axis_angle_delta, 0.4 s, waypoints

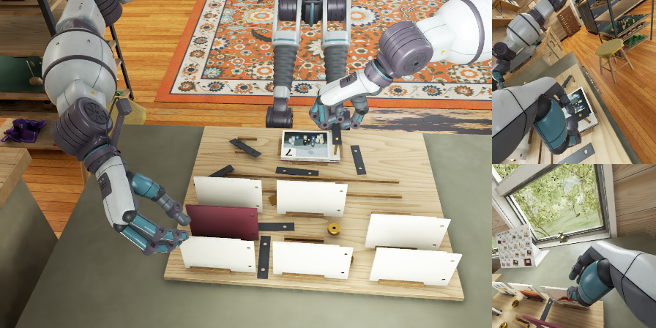R 961 -236 143, 0 77 -64, 100 0 -1, 16, tips 21 40 153, 30 76 154, 6 76 154. L 594 56 72, 3 -1 -100, -7 100 -1, 6, tips 23 -39 133, 26 -75 136, 9 -56 79. Base. Camera 1431 -30 772, -71 -11 -70, -11 99 -5

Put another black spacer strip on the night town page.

right position: 0.0 0.5 -3.4; gripper: 2.0; thumb: 0.0 -0.2 0.0; index: 0.0 0.2 0.0; middle: 0.0 0.2 0.0
left position: 0.0 0.1 -2.6; rotation: -0.96 0.22 -0.17 1.6; gripper: 0.0; thumb: 0.1 -0.9 -0.4; index: 0.1 0.8 -0.4; middle: 0.0 0.0 0.0
base: 0.0 0.0 0.0
